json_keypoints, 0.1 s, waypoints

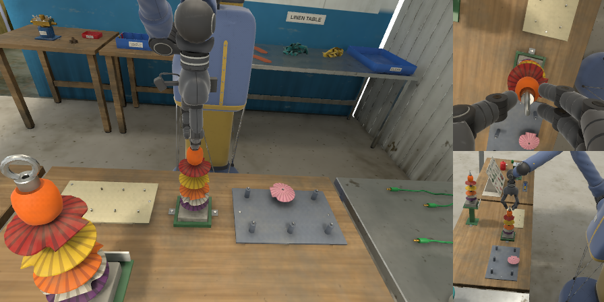R 825 -45 295, 0 0 -100, -99 -16 0, 27, tips 0 -26 177, 15 23 179, -15 23 178. Base. Camera 1361 -14 655, -80 8 -60, 4 100 9
{"arm": {"points": [824.5, -45.5, 415.1, 847.7, -41.6, 295.1, 801.7, -48.8, 295.1], "thumb": [0.0, -26.2, 177.2], "index": [15.2, 22.5, 178.6], "middle": [-15.2, 23.3, 178.3]}, "base": [0.0, 0.0, 0.000]}

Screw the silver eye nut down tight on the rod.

{"arm": {"points": [825.6, -45.7, 415.5, 845.1, -42.1, 295.6, 806.7, -49.7, 295.5], "thumb": [0.0, -21.8, 177.1], "index": [15.2, 17.8, 178.5], "middle": [-15.2, 20.2, 178.3]}, "base": [-0.3, 0.4, 0.000]}
